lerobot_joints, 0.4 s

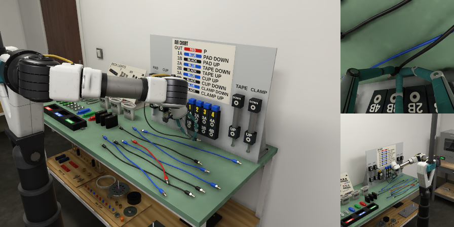R joints 80 33 -106 92 52 -78 33, 700 -225 52, 35 -31 -88, 78 62 9, 7, tips 0 -12 199, 6 8 198, -3 7 198. Torso joints 493. Base. Camera -223 -933 668, 67 63 -38, 69 -72 1
{"j1.pos": 79.9, "j2.pos": 33.2, "j3.pos": -105.7, "j4.pos": 91.6, "j5.pos": 52.2, "j6.pos": -77.8, "j7.pos": 32.6, "grip.pos": 4, "thumb_x.pos": 0.0, "thumb_y.pos": -12.4, "thumb_z.pos": 198.6, "index_x.pos": 6.1, "index_y.pos": 7.7, "index_z.pos": 198.3, "middle_x.pos": -2.8, "middle_y.pos": 6.9, "middle_z.pos": 197.6, "t1.pos": 492.7, "forward.pos": 0.0, "left.pos": 0.0, "turn_left.pos": 0.0}

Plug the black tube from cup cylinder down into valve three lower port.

{"j1.pos": 80.5, "j2.pos": 34.5, "j3.pos": -105.7, "j4.pos": 93.7, "j5.pos": 51.6, "j6.pos": -77.7, "j7.pos": 29.7, "grip.pos": 5, "thumb_x.pos": 0.0, "thumb_y.pos": 4.8, "thumb_z.pos": 192.5, "index_x.pos": -11.2, "index_y.pos": -6.4, "index_z.pos": 190.0, "middle_x.pos": 12.3, "middle_y.pos": -7.0, "middle_z.pos": 189.4, "t1.pos": 494.0, "forward.pos": 0.0, "left.pos": -0.1, "turn_left.pos": 0.0}
